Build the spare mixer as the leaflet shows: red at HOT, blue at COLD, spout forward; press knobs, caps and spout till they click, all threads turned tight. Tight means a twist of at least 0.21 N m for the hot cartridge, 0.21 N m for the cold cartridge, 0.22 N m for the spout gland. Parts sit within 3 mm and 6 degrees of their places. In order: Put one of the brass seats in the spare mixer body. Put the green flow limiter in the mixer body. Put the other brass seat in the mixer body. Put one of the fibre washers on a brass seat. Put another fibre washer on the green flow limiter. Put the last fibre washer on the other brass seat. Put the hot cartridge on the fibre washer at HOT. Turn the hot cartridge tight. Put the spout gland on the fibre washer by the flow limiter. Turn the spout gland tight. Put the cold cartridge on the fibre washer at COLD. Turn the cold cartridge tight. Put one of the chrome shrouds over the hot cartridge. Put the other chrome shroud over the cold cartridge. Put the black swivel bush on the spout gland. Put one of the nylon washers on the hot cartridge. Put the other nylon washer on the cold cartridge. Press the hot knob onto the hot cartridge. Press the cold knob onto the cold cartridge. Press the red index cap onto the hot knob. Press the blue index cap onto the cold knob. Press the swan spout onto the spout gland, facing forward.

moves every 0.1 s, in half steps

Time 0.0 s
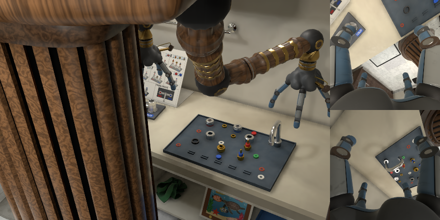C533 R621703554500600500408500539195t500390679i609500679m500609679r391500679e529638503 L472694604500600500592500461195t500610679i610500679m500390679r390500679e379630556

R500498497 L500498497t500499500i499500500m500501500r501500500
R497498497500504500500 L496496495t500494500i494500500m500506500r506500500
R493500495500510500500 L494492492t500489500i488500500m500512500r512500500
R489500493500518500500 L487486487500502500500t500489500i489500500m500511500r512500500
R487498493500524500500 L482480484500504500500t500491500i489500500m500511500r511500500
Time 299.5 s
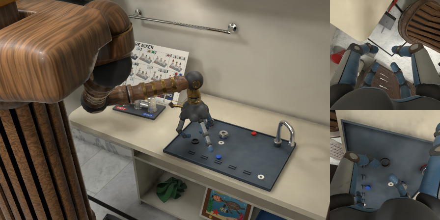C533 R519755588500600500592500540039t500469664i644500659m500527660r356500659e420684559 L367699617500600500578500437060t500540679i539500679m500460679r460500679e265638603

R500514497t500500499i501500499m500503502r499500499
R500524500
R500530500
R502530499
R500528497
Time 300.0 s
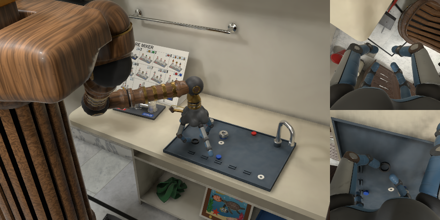C533 R519763589500600499592500540044t500468663i646500657m500532663r354500657e421686557 L367699617500600500578500437060t500540679i539500679m500460679r460500679e265638603

R500522497
R500514497
R502508499
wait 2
R500500497
hold
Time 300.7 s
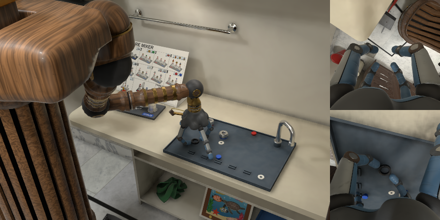C533 R519766588500600500592500540044t500468663i646500657m500532663r354500657e421688556 L367699617500600500578500437060t500540679i539500679m500460679r460500679e265638603

hold
Rt500506500m500494500
Rt500512500m500489500
Rt500512500m500488500
Rt500509500m500491500
Rt500500497i498500502m500497496r502500501
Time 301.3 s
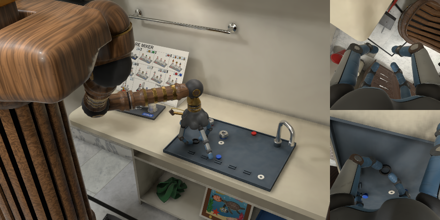C533 R519765588500600500592500540030t500477665i646500657m500526665r354500657e421688556 L367699617500600500578500437060t500540679i539500679m500460679r460500679e265638603

Rt500502495i493500506m500494494r507500506
Ri492500506r508500506
Rt500503498i492500506m500495497r508500506
Ri492500506r508500506
Ri492500505m500496498r508500505
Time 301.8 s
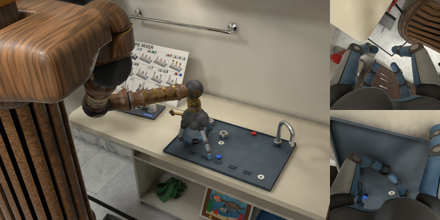C533 R519766588500600499592500540030t500475663i636500665m500525662r363500664e421688556 L367699617500600500578500437060t500540679i539500679m500460679r460500679e265638603

Ri492500505r508500505
Ri492500505r508500505
R500500500
R500494500i494500504
R498486501i493500504
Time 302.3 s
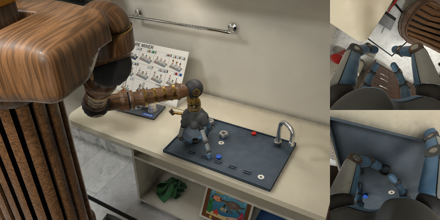C533 R519765589500600499591500540031t500475663i627500671m500525663r367501667e421688556 L367699617500600500578500437060t500540679i539500679m500460679r460500679e265638603

R494482502503498500500i493500504r507499505
R485480507
R474474516500498500500r507499504
R463468525500496500500r508500505e474478509
R450464533
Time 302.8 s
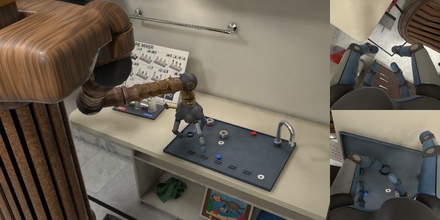C533 R512758594501600500590499543031t500475663i621500674m500525663r376500673e416685556 L367699617500600500578500437060t500540679i539500679m500460679r460500679e265638603

R439458542500496500500
R431452548498494501500
R425450553500492503500
R423452555500492500500e454464501
R423454557500492500500e457462501
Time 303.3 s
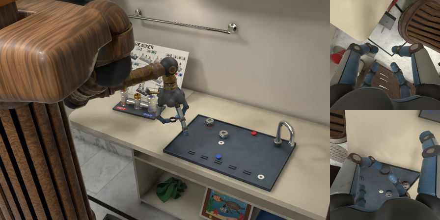C533 R492745608501600500587499549031t500475663i621500674m500525663r379500675e403676556 L367699617500600500578500437060t500540679i539500679m500460679r460500679e265638603

R424458562501494502500e465464505
R428462566500494500500e472466507
R430466572500492500500e480466511
R432472575501492502500e487466516
R435478579501494502500e495468519
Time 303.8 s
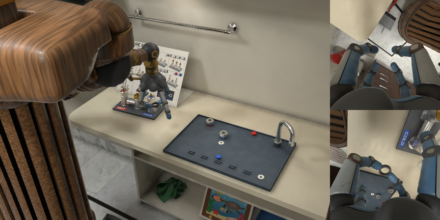C533 R472736628500600500584500554031t500475663i621500674m500525663r379500675e395667558 L367699617500600500578500437060t500540679i539500679m500460679r460500679e265638604

R439482583501494502500e503470523
R441488586501492502500e510468528
R447494590501492502500e519470533
R449498593503492500500e527472537
R451502592503494500500e533472538
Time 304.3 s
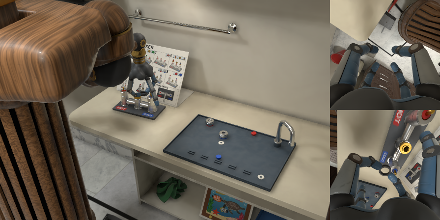C533 R457734653500600499580500560031t500475663i621500674m500525663r379500675e399659566 L367699617500600500578500437060t500540679i539500679m500460679r460500679e265638604

R454504583503494500500
R460510571504494502500
R473520550504494502500
R486528527
R496526508
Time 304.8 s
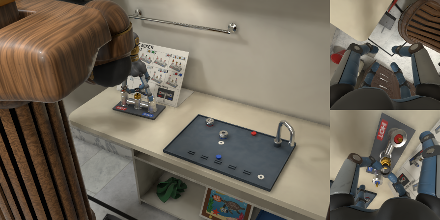C533 R448740669500600499578500563031t500475663i621500674m500525663r379500675e408655573 L367699617500600500578500437060t500540679i539500679m500460679r460500679e265638604

R499518498
R502508496503498500500
hold
hold
hold
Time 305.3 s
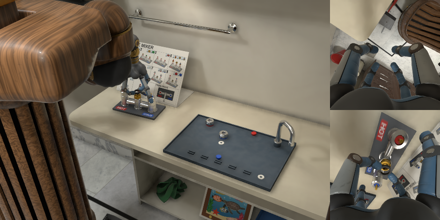C533 R449741668500600500577500564031t500475663i621500674m500525663r379500675e408657572 L367699617500600500578500437060t500540679i539500679m500460679r460500679e265638604

R502508499
R502516499
R502514496
R502508496
R500504497
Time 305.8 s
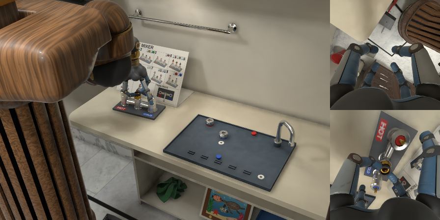C533 R449744669500600500577500564030t500476662i621500674m500526663r379500675e409658572 L367699617500600500578500437060t500540679i539500679m500460679r460500679e265638604

hold
R500502497
hold
hold
hold
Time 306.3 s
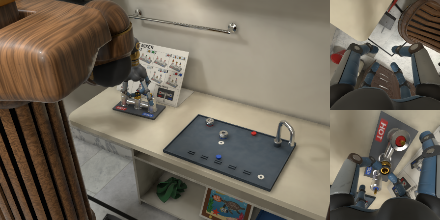C533 R448745669500600500577500564031t500475663i621500674m500526663r379500675e410658572 L367699617500600500578500437060t500540679i539500679m500460679r460500679e265638604

Rt500502499m500498499
Rt500500499m500499500
Rt500499500m500501500
Rt500498500m500502500
Rt500498500m500502499
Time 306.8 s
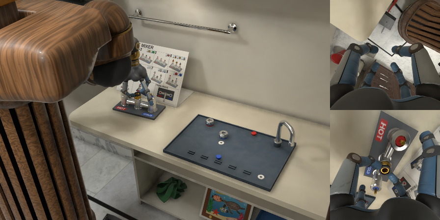C533 R448745669500600500577500564034t500474663i621500674m500527663r379500675e410658572 L367699617500600500578500437060t500540679i539500679m500460679r460500679e265638604

Rt500497500m500503500
Rt500494500i510500494m500505500r490500494
Ri516500490m500505500r484500490
Ri516500489r484500489
Ri513500491r486500489
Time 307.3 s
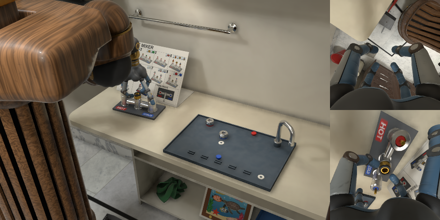C533 R448745669500600500577500564046t500467663i637500665m500533663r364500665e409658572 L367699617500600500578500437060t500540679i539500679m500460679r460500679e265638604

Rt500499500i509500493r490500492
Ri507500495
Rr496500497
Ri502500498
hold
R502488496500502500500
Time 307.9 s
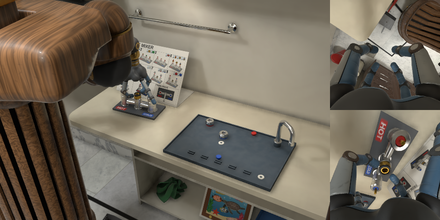C533 R448745669500600500577500564047t500467663i645500658m500533663r354500658e409658572 L367699617500600500578500437060t500540679i539500679m500460679r460500679e265638604

R502470496
R503448495500504500500e491474508
R508432491500506500500e485466507
R524436473500506500500
R550462441498508501500
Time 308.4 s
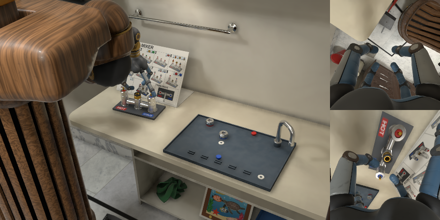C533 R452731664500600501580499560047t500467663i646500658m500533663r354500658e404653572 L367699617500600500578500437060t500540679i539500679m500460679r460500679e265638604

R571486422498508501500
R577500417499508498500e490522485
R577506417499508498500
R575506418497508500500
R577510417497510500500
